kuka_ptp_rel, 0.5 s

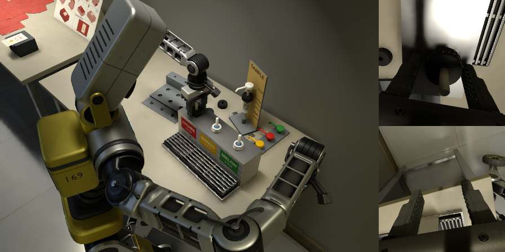R joints 124 60 -121 96 -74 87 -76, 449 -340 244, 0 0 -100, -96 -29 0, 50. L joints 107 45 -110 113 98 -78 167, 402 170 169, 0 0 -100, -98 -20 0, 54. Torso joints 404. Base. Camera -2 -694 1062, 28 64 -72, 92 -40 0

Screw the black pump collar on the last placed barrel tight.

L: PTP_REL {A1 -1.48, A2 0.35, A3 1.79, A4 0.02, A5 -0.78, A6 -1.08, A7 -26.85}
L: GRIP(41.7)
